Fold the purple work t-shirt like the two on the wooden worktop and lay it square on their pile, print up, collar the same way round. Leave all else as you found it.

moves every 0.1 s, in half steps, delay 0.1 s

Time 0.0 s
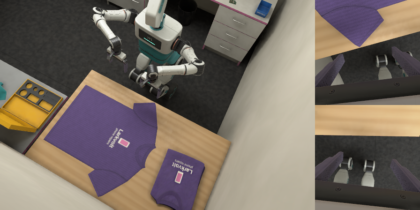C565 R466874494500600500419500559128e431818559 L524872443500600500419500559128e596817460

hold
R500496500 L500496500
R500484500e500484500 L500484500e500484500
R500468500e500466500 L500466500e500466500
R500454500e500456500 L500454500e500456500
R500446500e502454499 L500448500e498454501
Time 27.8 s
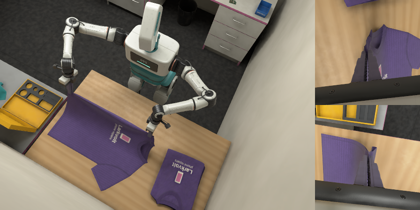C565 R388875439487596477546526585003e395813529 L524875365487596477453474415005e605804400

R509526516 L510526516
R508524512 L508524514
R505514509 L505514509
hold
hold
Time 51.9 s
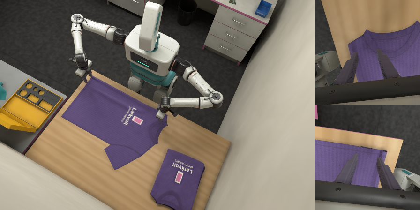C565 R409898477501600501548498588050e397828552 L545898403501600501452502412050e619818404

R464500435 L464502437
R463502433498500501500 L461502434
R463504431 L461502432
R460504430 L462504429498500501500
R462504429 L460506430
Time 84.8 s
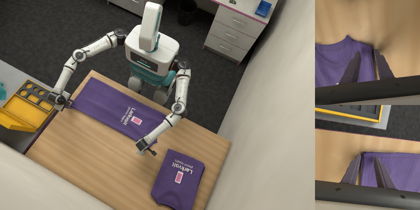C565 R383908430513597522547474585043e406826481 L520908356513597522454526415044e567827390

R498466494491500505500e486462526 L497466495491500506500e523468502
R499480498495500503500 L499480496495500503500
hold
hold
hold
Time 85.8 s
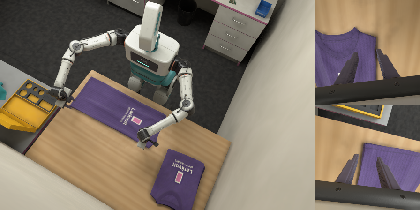C565 R388896426507599514537485592048e403816488 L517895363507599513464514408049e577816390

R531488483494480500500 L484492542496478499500
R533496483496478499500 L483498546496476499500
R534500480496476499505 L483500546496476499505
R536500480494476500500 L482500548496476501500
R538500481494476500500 L481500553496474501500
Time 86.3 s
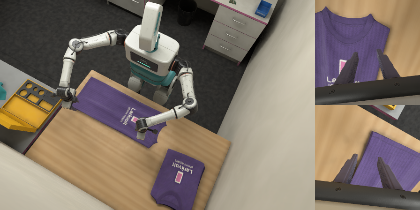C565 R396894422505599510518489598053e404814488 L513894374506599509483510402049e579813391

R540500481496474499500 L481500553496474501500
R540500479496474499500 L480502555496474499500
R540502479496474499500 L478502558496472499500
R542502478496472499500 L478500558496470501500
R544502478496472499500e512492484 L479500560496470501500e483480507
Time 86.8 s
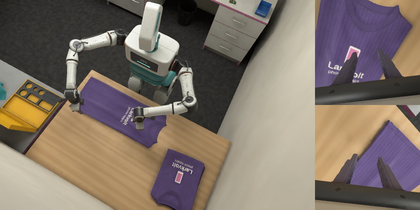C565 R407895416503600506493494600053e405813486 L507895389503600505509505401054e578809392

R546502477496472499500 L477502560498470501500e475478507
R546502477496470501500 L476502563498470501500
R546502477496470501500 L476502563498470501500
R546502477496470501500 L476504563498470501500
R546502477496470499500 L476504563498470501500
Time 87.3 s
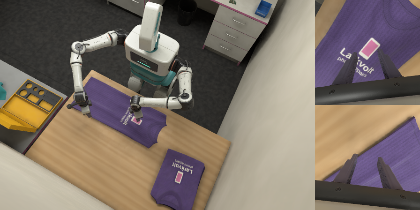C565 R420895410501600503466497594053e409812481 L501895406502600503537502407054e571804394

R548504477496470499500 L476504563498470501500
R548506477498470501500 L476504563498472501500
R546506477498472501500 L476504563499472502500
R544504478498472501500 L475504561499472502500
R544504480498472501500 L475506561500472500500
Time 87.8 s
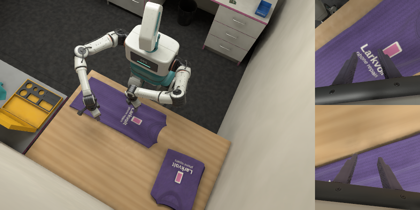C565 R434896403501600501438499579053e415814473 L493896425500600500563500422054e557799398

R544506480498472501500 L475506561500472500500
R542506478498472501500 L476506558500474500500e451484526
R542506480498474501500 L478506556500474500500
R540506481500476500500 L477506554501476502500
R538508481500476500500 L477506554501478502500
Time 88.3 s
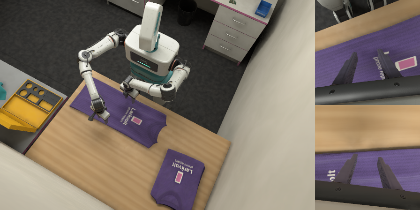C565 R445898398500600500422500562053e420815468 L487898440501600500579499439054e545797404

R538508481499476498500 L479506551500478500500
R533506485499480498500 L481506545500480500500
R520504490500488500500 L488504526500488500500
L496502509
R500500500
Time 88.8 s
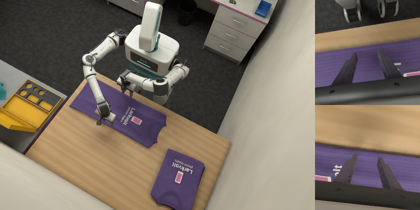C565 R453900394500600501412500548053e426817463 L483899450501600500588499452054e535796410

hold
R498502501
R500510500 L499510498
R501520502 L499522498
R501528504 L500528500
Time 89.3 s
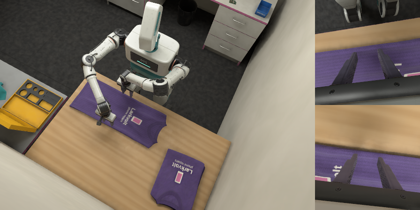C565 R452902395500600500412500548053e425819463 L483902450500600500588500452054e534797410

R501530504e500506500 L500530500
R503530503 L500530500
R503528503 L500528500
R502526501 L500526500
R500522500 L500522500
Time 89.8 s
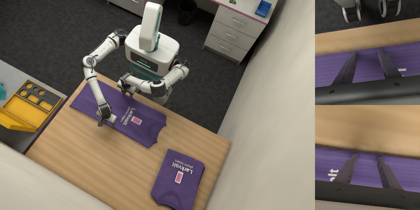C565 R453910395500600500412500548053e426822462 L483910450500600500588500452054e531801410

R500518500 L502518499
R500514500 L500514500
R500512500 L498510501
R500510500 L500508500
hold
